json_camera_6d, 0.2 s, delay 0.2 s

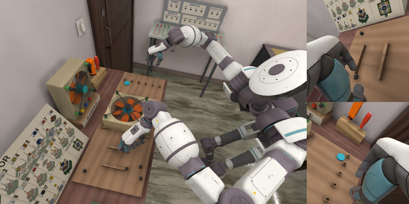R -2 -264 1150, -11 65 75, -98 -21 4, 13, tips 22 34 153, 23 82 154, 9 54 93. L -103 235 828, -1 77 64, 83 -35 44, 21, tips 24 -29 133, 25 -86 135, 9 -54 93. Base. Camera 1697, 11 -66 -74
{"right": {"position": [-0.002, -0.264, 1.150], "rotation": [-0.185, 0.728, -0.660, -0.977, -0.208, 0.044], "gripper": 0.013, "thumb": [0.022, 0.034, 0.153], "index": [0.023, 0.082, 0.154], "middle": [0.009, 0.054, 0.093]}, "left": {"position": [-0.103, 0.235, 0.828], "rotation": [-0.558, -0.533, 0.636, 0.830, -0.346, 0.437], "gripper": 0.021, "thumb": [0.024, -0.029, 0.133], "index": [0.025, -0.086, 0.135], "middle": [0.009, -0.054, 0.093]}, "base": [0.000, 0.000, 0.000]}

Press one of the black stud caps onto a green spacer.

{"right": {"position": [-0.002, -0.265, 1.149], "rotation": [-0.185, 0.728, -0.660, -0.977, -0.209, 0.043], "gripper": 0.013, "thumb": [0.022, 0.034, 0.153], "index": [0.023, 0.081, 0.154], "middle": [0.009, 0.054, 0.093]}, "left": {"position": [-0.108, 0.251, 0.822], "rotation": [-0.759, -0.331, 0.561, 0.642, -0.521, 0.562], "gripper": 0.019, "thumb": [0.024, -0.031, 0.133], "index": [0.025, -0.084, 0.135], "middle": [0.008, -0.054, 0.093]}, "base": [0.000, 0.000, 0.000]}
